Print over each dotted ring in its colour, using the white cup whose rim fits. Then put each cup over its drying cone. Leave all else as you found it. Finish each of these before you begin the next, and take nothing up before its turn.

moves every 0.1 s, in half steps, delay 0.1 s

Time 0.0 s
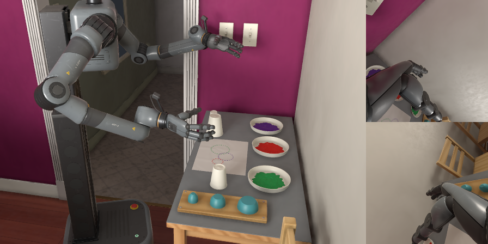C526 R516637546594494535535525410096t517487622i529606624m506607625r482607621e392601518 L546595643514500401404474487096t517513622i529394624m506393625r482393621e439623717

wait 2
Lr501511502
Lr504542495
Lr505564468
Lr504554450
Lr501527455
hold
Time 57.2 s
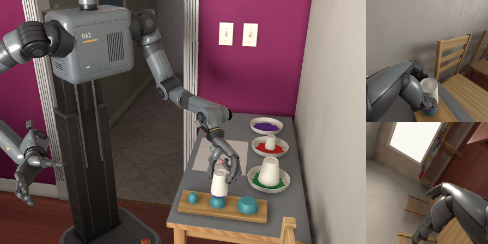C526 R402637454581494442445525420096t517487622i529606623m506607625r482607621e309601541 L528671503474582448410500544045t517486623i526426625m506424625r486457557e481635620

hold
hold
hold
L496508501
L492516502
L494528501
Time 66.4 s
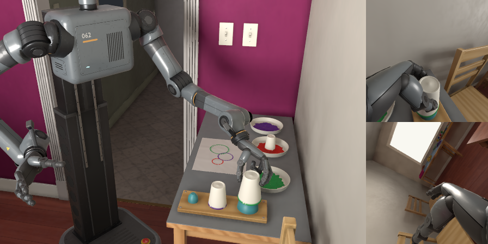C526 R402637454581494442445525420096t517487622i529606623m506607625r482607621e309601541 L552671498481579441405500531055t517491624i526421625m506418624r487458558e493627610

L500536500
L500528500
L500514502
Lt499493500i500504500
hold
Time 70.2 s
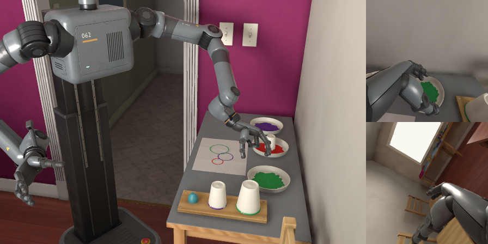C526 R402637454581494442445525420096t517487622i529606623m506607625r482607621e309601541 L564669541513579440402500479078t517500624i528406624m506406624r487460567e525583638

L519500580502466502500
L521500588502462502500
L520498586500460500500
L520502586502462500500
L521502588502462500500
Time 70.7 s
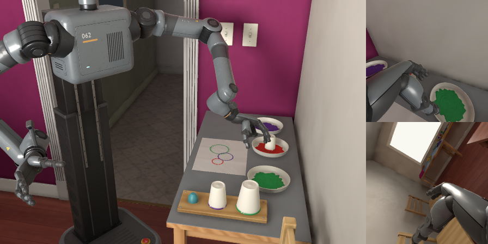C526 R402637455581494442445525420096t517487622i529606623m506607625r482607621e309601541 L569669563531579447414499449078t517500624i528406624m506406624r487460567e524578644

L521500590500462500500
L524500593500462500500
L525502597502462502500
L525504599502462502500
L526504595500466500500
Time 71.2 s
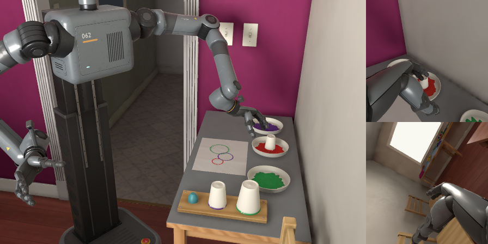C526 R402637454581494442445525420096t517487622i529606623m506607625r482607621e309601541 L575669586546579460435500424078t517500624i528406624m506406624r487460567e522575652

L521506581500474500500
L514508556500482500500
L509508531500490500500
L504504509502496500500
L500502502
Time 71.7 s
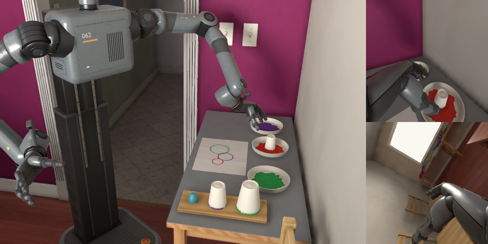C526 R402637455581494442445525420096t517487622i529606623m506607625r482607621e309601541 L581671608554579473456499410078t517500624i528406624m506406624r487460567e521574656

hold
hold
hold
L507508494t500497500i499505500m500505500
L514520489t500491500i499511500m500510500
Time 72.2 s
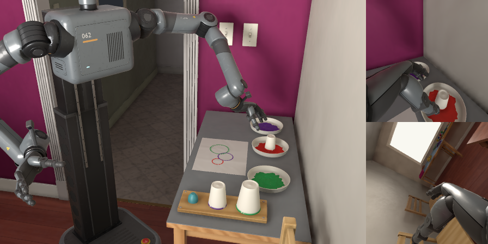C526 R402637455581494442445525420096t517487622i529606623m506607625r482607621e309601541 L581672608555580474457500410077t517500624i528406624m506406624r487460567e521574656

L527538482t500489500i499513500m500512500
L538552476t500490500i499506500m500505500
L538556476t500497500i500504500m500505500
L535550480t500497500i500502500
L526536488t500501500i500501500m500501500
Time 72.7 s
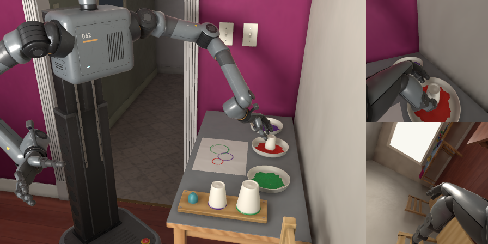C526 R402637454581494442445525420096t517487622i529606623m506607625r482607621e309601541 L589682603555580474457500410055t517489624i527418625m506417624r487460567e522584648

L515522493t500496500i500503500m500502500r500500499
L505510497t500499500i500501500m500501500r500500501
Lr500499500
Lt500499500r500500501
hold
Lt500498500i500503500m500503500
Lt500495500i500505500m500505500
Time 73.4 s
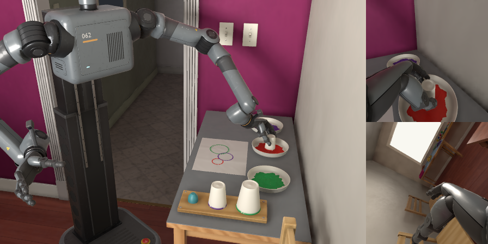C526 R402637454581494442445525420096t517487622i529606623m506607625r482607621e309601541 L592688601555580474457500410050t517487624i527421625m506420624r487460567e522589643

hold
Lt500496500i500505500m500505500
Lt500496500i500505500m500505500
Lt500496500m500505500
Lt500495500i500505500m500505500
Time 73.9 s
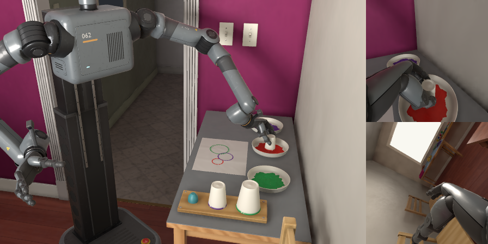C526 R402637454581494442445525420096t517487622i529606623m506607625r482607621e309601541 L592688601555580474457500410038t517482624i526427625m506427624r487460567e522589643

Lt499500499i500505500m500499500
Li500502500m500499500
Lt500494499m500502499r500500499
L500498500t501491499m500504499r500500497
L500490500t501493500m500503500
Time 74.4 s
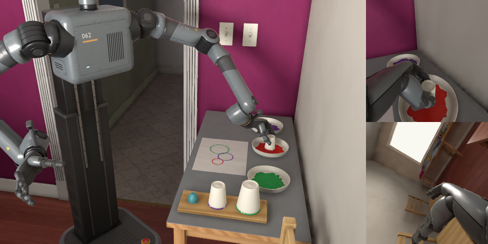C526 R402637454581494442445525420096t517487622i529606623m506607625r482607621e309601541 L592688601555580474457500410036t516482623i526431625m506428625r487460567e522589643

L500478498t501495500r500500497
L497462495500502500500m500503499r500500497
L487452486500504500500i500502499
L469450468500506500500r500499498
L450456447500510500500t500495499r500499498
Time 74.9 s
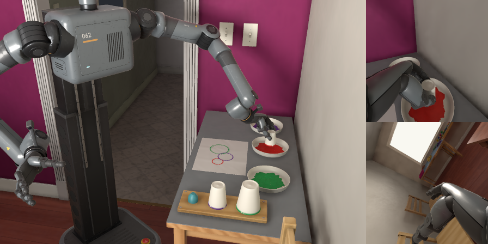C526 R402637454581494442445525420096t517487622i529606623m506607625r482607621e309601541 L591681600554580473456500410034t517480624i526430625m506428625r487460562e523584646

L437470432500512500500t500494499i500503500m500503499r500499498
L431482425500514500500t500493499m500504499r500499498e506494482
L429490423500516500500i500504500r500499498
L429496425500516500500t501493499
L429500425500516500500
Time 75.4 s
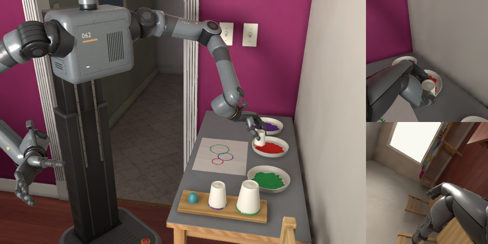C526 R402637454581494442445525420096t517487622i529606623m506607625r482607621e309601541 L574673582551580467445500416033t517479624i526430625m506429624r487458560e524581643

L429500425500516500500
L429498423500518500500
L429500423500518500500
L431500423498518500500
L429500423498516500500e503506436
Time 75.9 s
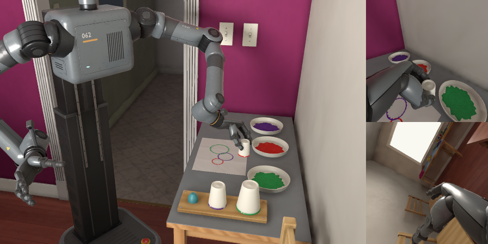C526 R402637454581494442445525420096t517487622i529606623m506607625r482607621e309601541 L557673563545580460434500425033t517479624i526431625m506429624r487458559e524587633

L429500425500516500500e505488417
L431500423500518500500e503478407
L431500425500518500500e496476405
L429498425500516502500e488478406
L429498425500516502500e479486408
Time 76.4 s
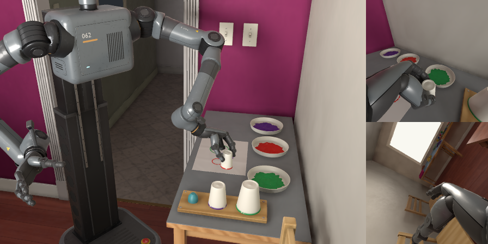C526 R402637454581494442445525420096t517487622i529606623m506607625r482607621e309602541 L535673539538579452421500438033t517479624i526431625m506429624r487458559e525585611

L431500425500516500500e472494416
L431502425502514500500e467496419
L431502425500514500500e461496420
L435502432500512500500
L442502441500510500500e459504443
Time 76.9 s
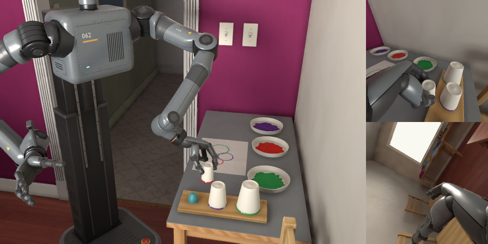C526 R402637454581494442445525420096t517487622i529606623m506607625r482607621e309602541 L515673518530580447413500450033t517479624i526431625m506429624r487458559e516583587

L460506457500508500500e469500460
L476506474e478498472
L490504490e489498486
hold
hold
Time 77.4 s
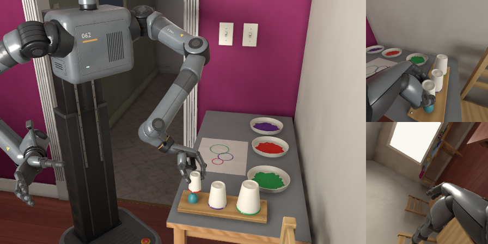C526 R402637454581494442445525420096t517487622i529606623m506607625r482607621e309601541 L506674507528580446411500455033t517479624i526431625m506429624r487458559e509584577

hold
hold
L495508497
L492516491
L492528493
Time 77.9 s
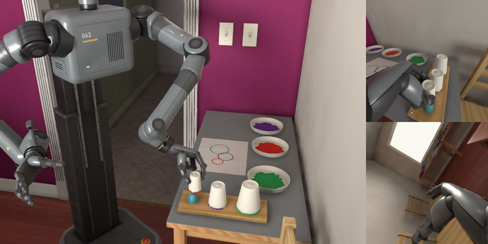C526 R402637454581494442445525420096t517487622i529606623m506607625r482607621e309601541 L505675507527580446411500455033t517479624i526431625m506429624r487458559e508584577

L495538497500502502500e481516486
L498538498e480508484
L500532498500500500500e483508489
L500526500
L500520502
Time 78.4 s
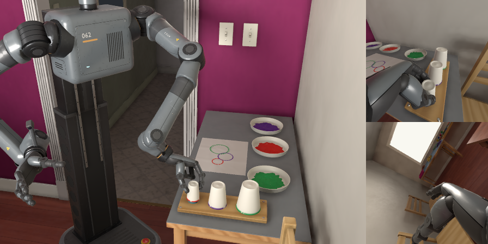C526 R402637454581494442445525420096t517487622i529606623m506607625r482607621e309601541 L504684506527580446410500455033t517479624i526431625m506429624r487458559e503588574

hold
L500504502
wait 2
Lt499495499i500502499m500502500r500500499
L500500500t500498500i500501500m500501500
Lt500501500i500499500m500499500r500500501
L502498502t500502500i500499500m500499500r500500501
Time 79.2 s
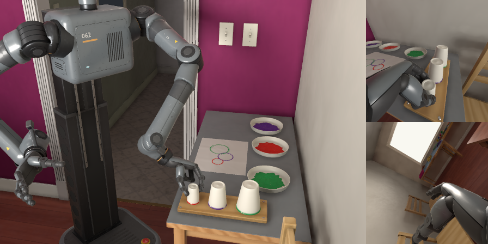C526 R402637454581494442445525420096t517487622i529606623m506607625r482607621e309601541 L504686506527580446411500455033t518479624i526430625m506429624r487458558e502589573

L500496502t500502500i500498500m500498500
L500492502t500502500i500497500m500497500
L498486502t500505500i501493500m500494500r500500501
L497480505t500510500i501488500m500489500r500501504
L496466509t499509500i501489500r500501505
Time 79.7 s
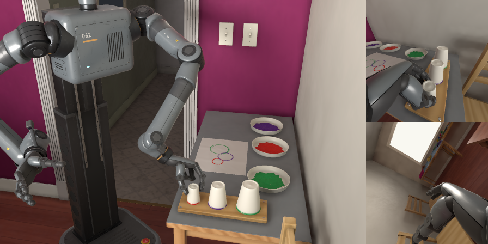C526 R402637454581494442445525420096t517487622i529606623m506607625r482607621e309601541 L504684507527580446411500455040t518483624i526426625m506425624r487458559e503588574

L495448515r500501505
L489432525r500501504
L485424534m500499500
L483428536
L484438532
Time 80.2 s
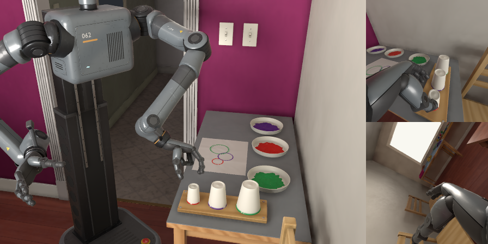C526 R402637454581494442445525420096t517487622i529606623m506607625r482607621e309601541 L502669512527580446410500455059t517491624i527416625m506416624r487459566e510577576

L488458523
L493474514
hold
L498498500
L500500500
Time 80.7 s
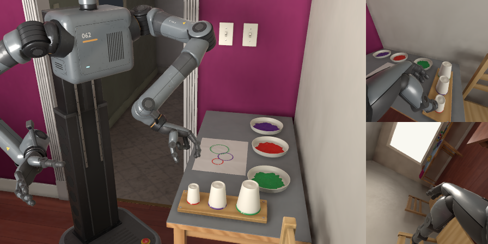C526 R402637454581494442445525420096t517487622i529606623m506607625r482607621e309601541 L499659517527580446411500455060t517492624i527416625m506415624r487460566e513570579

hold
hold
hold
hold
hold
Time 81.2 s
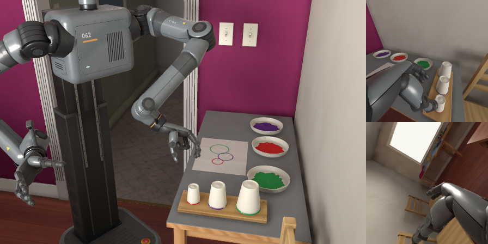C526 R402637454581494442445525420096t517487622i529606623m506607625r482607621e309601541 L499659517527580446411500455060t517492624i527416625m506415624r487460566e513570579

hold
hold
hold
hold
hold
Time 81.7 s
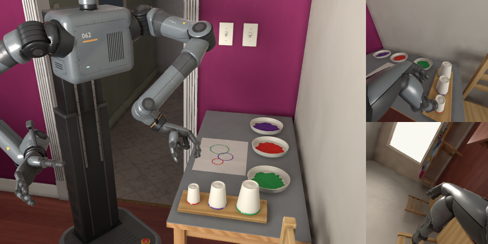C526 R402637454581494442445525420096t517487622i529606623m506607625r482607621e309601541 L499659517527580446411500455060t517492624i527416625m506415624r487460566e513570579

done
